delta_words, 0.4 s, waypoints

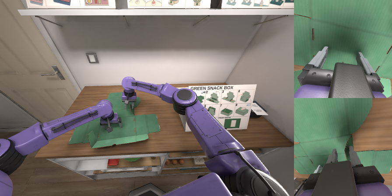R -133 545 494, -12 99 -1, 98 13 14, 39. L -227 592 356, -2 100 8, 99 1 16, 93. Base. Head -18 43. Camera 608, 0 68 73, 100 0 0

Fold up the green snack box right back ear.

R right 33 down 16 away 14 tipaway 1 tipright 7 close 9 L down 9 tipleft 1 open 1 B500500500
